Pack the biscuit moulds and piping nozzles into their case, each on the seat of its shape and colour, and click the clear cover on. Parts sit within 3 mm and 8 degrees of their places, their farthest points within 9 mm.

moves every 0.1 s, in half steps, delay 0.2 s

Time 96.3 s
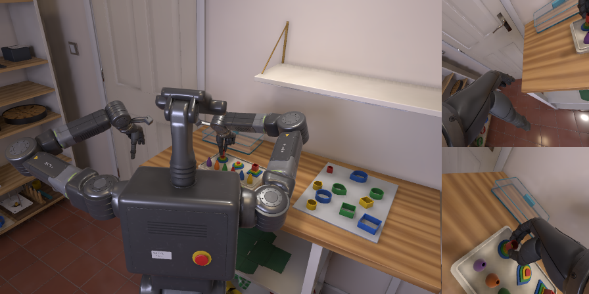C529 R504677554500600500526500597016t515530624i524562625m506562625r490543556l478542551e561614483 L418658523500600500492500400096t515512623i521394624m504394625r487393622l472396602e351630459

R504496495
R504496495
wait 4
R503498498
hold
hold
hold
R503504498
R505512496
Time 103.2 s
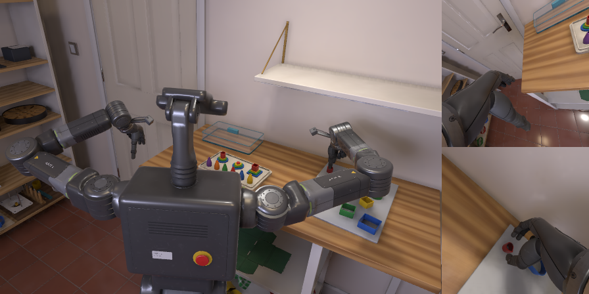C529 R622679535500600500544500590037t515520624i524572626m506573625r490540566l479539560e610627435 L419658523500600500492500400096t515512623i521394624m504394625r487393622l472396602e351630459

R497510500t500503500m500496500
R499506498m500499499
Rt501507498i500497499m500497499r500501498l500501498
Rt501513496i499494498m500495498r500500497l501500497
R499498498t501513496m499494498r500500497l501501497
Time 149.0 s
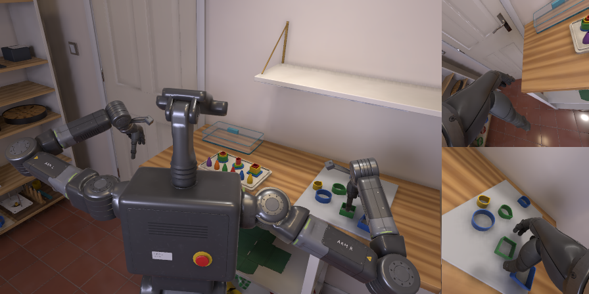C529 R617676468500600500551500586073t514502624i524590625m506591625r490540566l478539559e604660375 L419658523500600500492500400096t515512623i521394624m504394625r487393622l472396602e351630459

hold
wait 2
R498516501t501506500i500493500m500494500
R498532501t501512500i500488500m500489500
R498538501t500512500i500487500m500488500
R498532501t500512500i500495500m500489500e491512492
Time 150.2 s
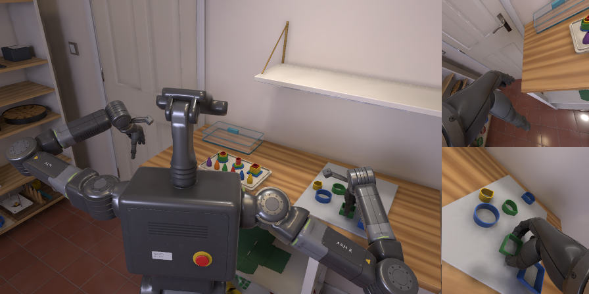C529 R617684468500600500551500586046t515515624i524576625m506576625r490540566l478539559e602662373 L418658522500600500492500400096t515512623i521394624m504394625r487393622l472396602e351630459

hold
Rt501514498i500492499m500492499r500500497
Rm500492499r500500497l500500498
Rl500500498
Rt501514498r500500497l500501498
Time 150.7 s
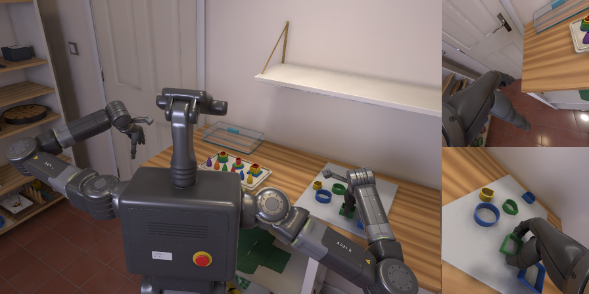C529 R617685468500600500551500586043t515517624i524576625m506575625r490540562l479539556e602662373 L418658522500600500492500400096t515512623i521394624m504394625r487393622l472396602e351630459

hold
Rr500501497l500501498
hold
R500490503
R500470503r499501499l500501498
R498448501
R497432502e517486525
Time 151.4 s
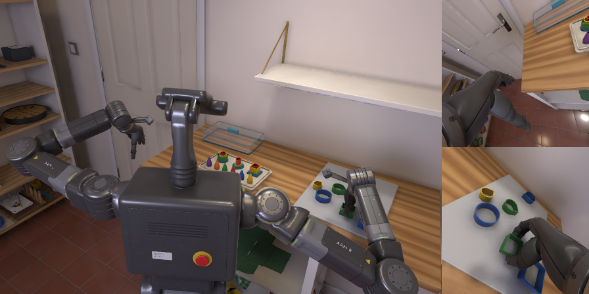C529 R617685468500600500551500586043t515517624i524575625m506575625r490541558l479541553e602662373 L418658523500600500492500400096t515512623i521394624m504394625r487393622l472396602e351630459

R487432510r500501499e520484532
R474446522
R453466537500502500500
R434486551
R415496566500502500500
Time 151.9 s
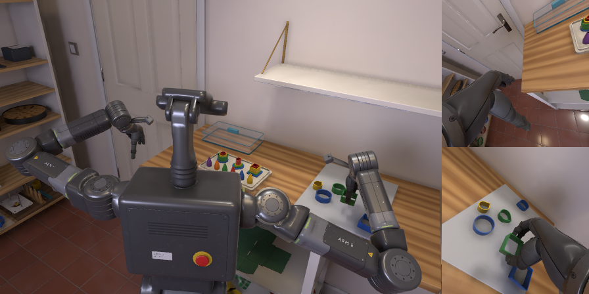C529 R615670470500600501551499586043t515517624i524575625m506575625r490542556l478542551e606658379 L419658523500600500492500400096t515512623i521394624m504394625r487393622l472396602e351630459

R402500579500504500500
R394500585500504500500
R389498586500504500500
R391498585501504502500
R391498585501504502500e488412638
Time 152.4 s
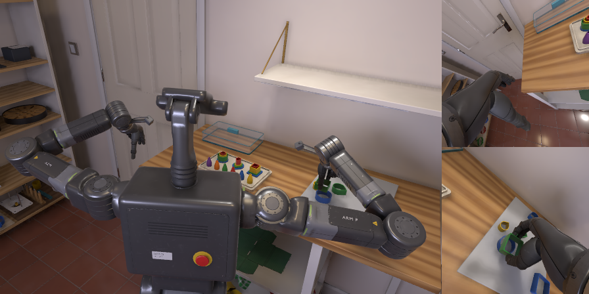C529 R594668487500600500554500584043t515517624i524575625m506575625r490542556l478542551e614642398 L419658523500600500492500400096t515512623i521394624m504394625r487393622l472396602e351630459

R393498583501504502500
R393496583500506500500
R391500582
R391498582500504500500e428448632
R398498577e424458614
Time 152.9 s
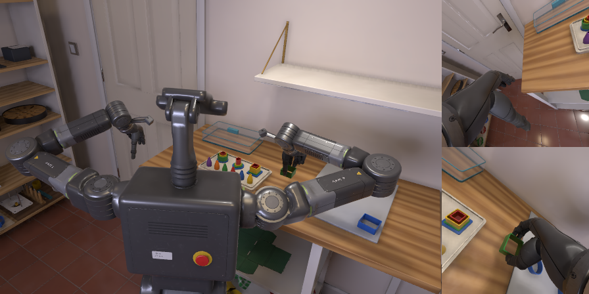C529 R566668508500600500557500582043t515517624i524575625m506575625r490542556l478542551e610621433 L418658523500600500492500400096t515512623i521394624m504394625r487393622l472396602e351630459

R409500568503502500500e425470596
R431506551
R455514533501502502500
R479516516
R494508505
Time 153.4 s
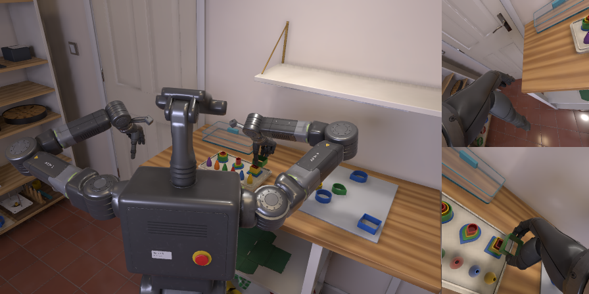C529 R542669527500600500559500581043t515517624i524575625m506575625r490542556l478542551e592611461 L418658523500600500492500400096t515512623i521394624m504394625r487393622l472396602e351630459

R500500500
hold
hold
hold
hold
R504498495
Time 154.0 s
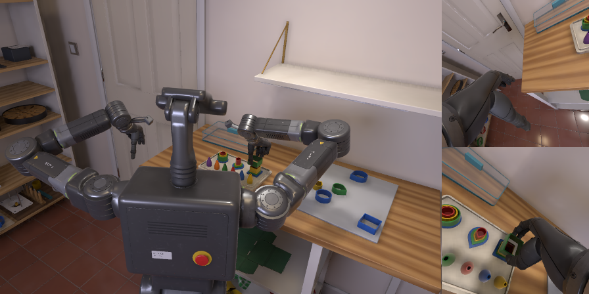C529 R539672529500600500560500580043t515517624i524575625m506575625r490542556l478542551e589612464 L418658523500600500492500400096t515512623i521394624m504394625r487393622l472396602e351630459

R505496494
hold
hold
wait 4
R500518497500498500500
R500536497
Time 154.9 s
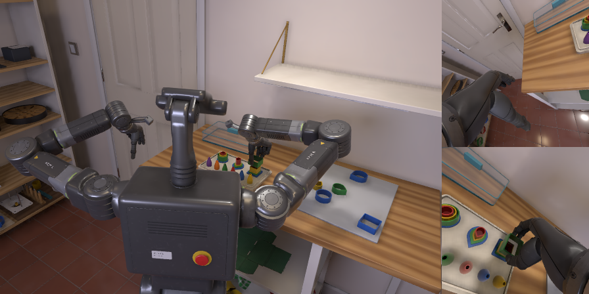C529 R539671529500600500560500580043t515517624i524575625m506575625r490542556l478542551e589612464 L418658523500600500492500400096t515512623i521394624m504394625r487393622l472396602e351630459

R503544498
R503538498
R502528499e495506506
R499518498e498504504
R500506497e498500501
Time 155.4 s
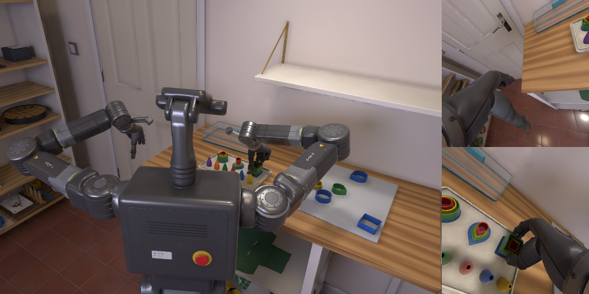C529 R539679529500600500559500581043t515517624i524575625m506575625r490542556l478542551e590616465 L418658523500600500492500400096t515512623i521394624m504394625r487393622l472396602e351630459

R500502497
hold
hold
hold
hold
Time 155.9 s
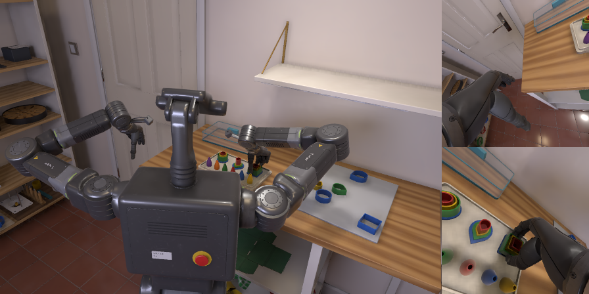C529 R539682529500600500559500581043t515517624i524575625m506575625r490542556l478542551e589616465 L418658523500600500492500400096t515512623i521394624m504394625r487393622l472396602e351631459

hold
Rt500508499i500497500m500496499
R502498499t500499500i500499500m500499500
Ri500501500m500501500
Rt500499500i500502500m500502500
R500498497t500499500i500503500m500503500
R500496497t500498500i500503500m500503500
R500486497t500494500i500506500m500507500r500500503l500499503
R503470498502498499500t500495500i500506500r500499504
R505454496502492499500t500497500r500497505l501498506
R511444494500482500500r500499505l500499504
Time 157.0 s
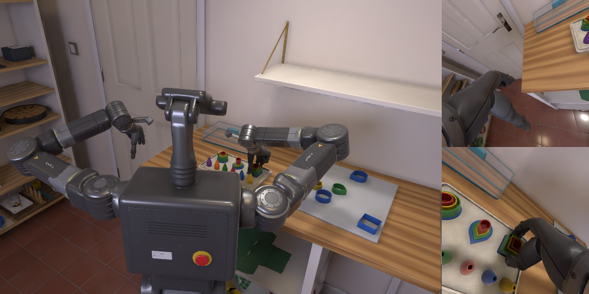C529 R539681529500600500559500581052t515512624i524580625m506580625r490542557l478541551e589616465 L418658523500600500492500400096t515512623i521394624m504394625r487393622l472396602e351631459

R527448492500474500500r500500504l500500503
R549462488500468500500r500501503l500500502
R572482482500456500500r500500502
R588494477500444500500r500500502e573536395
R594502475500436500500l501500501e569542386
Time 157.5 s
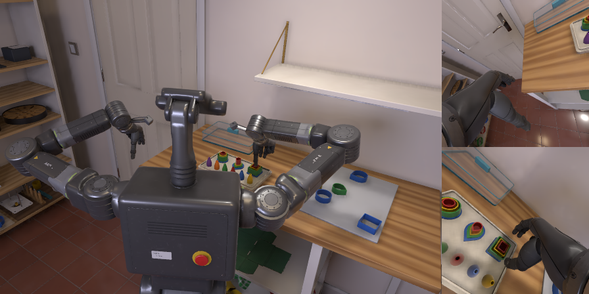C529 R544670528500600500544500590059t515509624i524584625m506584625r490541564l478540557e596614456 L418658523500600500492500400096t515512623i521394624m504394625r487393622l472396602e351630459

R594502475500434500500r500500501
R591502477500434500500
R590502479500432500500l500499501
R587502478500432500500
R590502479500432500500
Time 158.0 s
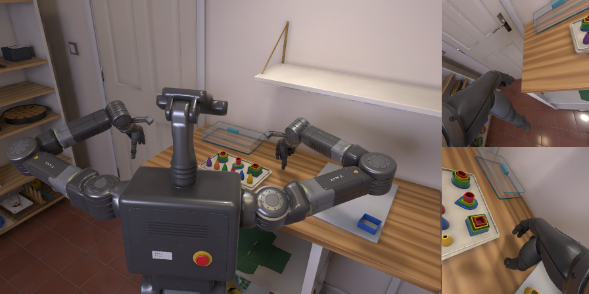C529 R567670522500600500492500600059t515509624i524584625m506584625r490540566l479540559e611625431 L419658523500600500492500400096t515512623i521394624m504394625r487393622l472396602e351630459

R591504477502432499500
R594508478502432499500
R593514476502436499500
R587520478500444500500
R571520483500458500500e496496524
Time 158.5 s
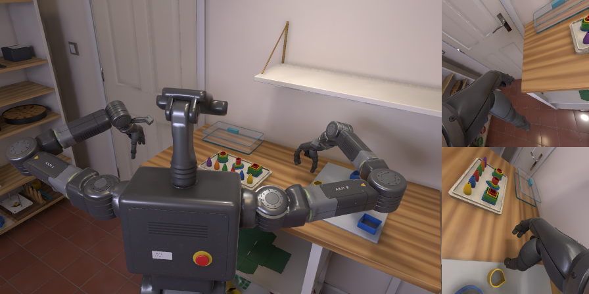C529 R591671517500600500438500579059t515509624i524584625m506584625r490540566l479539560e614631423 L418658523500600500492500400096t515512623i521394624m504394625r487393622l472396602e351630459

R547516489500474497500
R524506494500486497500
R506502495
hold
R499498498
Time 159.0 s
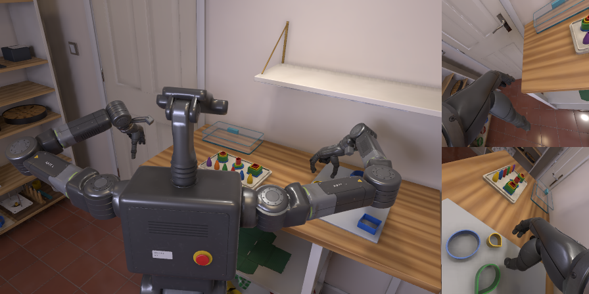C529 R607676513500600500417499555059t515509624i524584625m506584625r490540566l479539560e613631428 L419658523500600500492500400096t515512623i521394624m504394625r487393622l472396602e351630458

hold
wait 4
R496498501
hold
hold
hold
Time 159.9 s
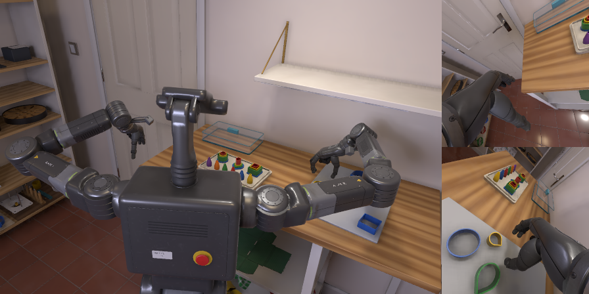C529 R607676513500600500416500555059t515509624i524584625m506584625r490540566l479539560e613631428 L419658523500600500492500400096t515512623i521394624m504394625r487393622l472396602e351630458

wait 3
R498484497500496500500
R496470495500490500500
R493470491500486500500
R487482483500484500500
R478500472500478500500
R473514465500474500500
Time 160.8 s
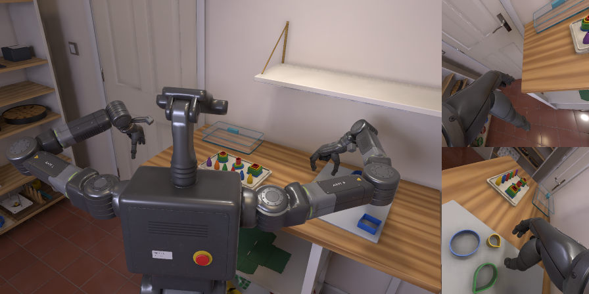C529 R606672512500600500413500550060t515509624i524584625m506584625r490540566l479539560e612630429 L419658523500600500492500400096t515512623i521394624m504394625r487393622l472396602e351630458

R474520467500476500500
R479518473500482500500
R488510484
hold
hold
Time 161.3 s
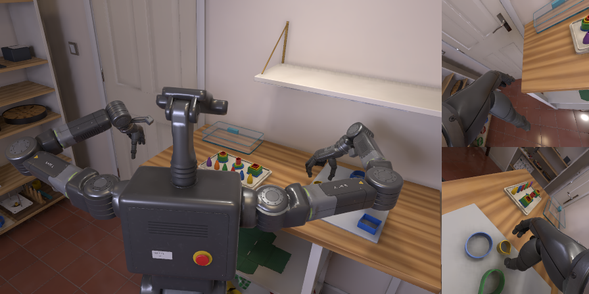C529 R601675505500600500405500532059t515509624i524584625m506584625r490540566l479539560e613631425 L419658523500600500492500400096t515512623i521394624m504394625r487393622l472396602e351630458

hold
hold
R499498498
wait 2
R499514498t500506500i500494500m500494500
R499530498t500511500i500489500m500489500
R499538498t500512500i500488500m500488500
R500532500t500511500i500489500m500489500
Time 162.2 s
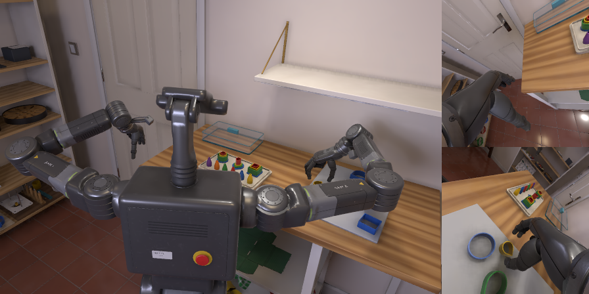C529 R600677504500600500405500531058t515510624i524583625m506583625r490540566l479539560e613632425 L419658523500600500492500400096t515512623i521394624m504394625r487393622l472396602e351630458

R500522500t500503500i499495500m500495500
R499512498t500503500i499496500m500496500
Rt500501500i500499500m500499500
Rt501507498i500496499m500497499r500500499l500501499
R499500498t501513497i499494499m500495498r500500497l501500497
